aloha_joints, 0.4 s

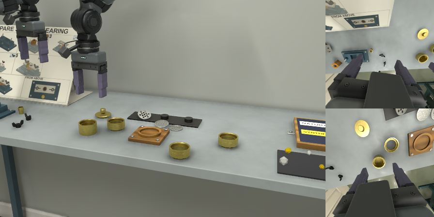R joints 63 18 -111 99 -64 -30 159, 308 -60 129, 0 0 -100, 17 -99 0, 73. L joints -18 -3 0 121 -13 -103 11, 324 221 202, 0 0 -100, 0 -100 0, 94. Torso joints 688. Base. Camera -388 -778 415, 79 52 -33, 55 -84 1
[-0.309, -0.058, 0.008, 2.110, -0.230, -1.806, 0.199, 1.00, 1.096, 0.315, -1.936, 1.720, -1.121, -0.519, 2.774, 0.78, 0.688, 0.000, 0.000, 0.000]

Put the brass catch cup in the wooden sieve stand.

[-0.310, -0.058, 0.007, 2.109, -0.230, -1.805, 0.199, 1.00, 1.004, 0.278, -2.011, 1.587, -0.963, -0.548, 2.622, 0.78, 0.688, 0.000, 0.000, 0.000]
